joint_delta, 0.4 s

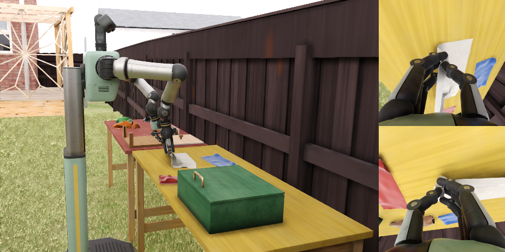R joints 90 25 -126 115 -56 -23 95, 424 -128 110, 15 -1 -99, 17 99 1, 0, tips 0 -8 145, 23 -1 145, 0 10 149, -23 0 145. L joints 76 44 -111 116 -52 -39 -38, 468 176 106, 33 -5 -94, 93 -16 34, 0, tips 0 8 146, 23 2 145, 0 -9 149, -23 3 145. Torso joints 901. Base. Camera -150 -2111 634, 33 93 -18, 94 -33 1

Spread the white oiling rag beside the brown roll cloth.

R425501511495504453493499t500508497i500500500m500490496r500501500 L445522466515588438442501t500491496i500500500m500511496r500500500 B500500500
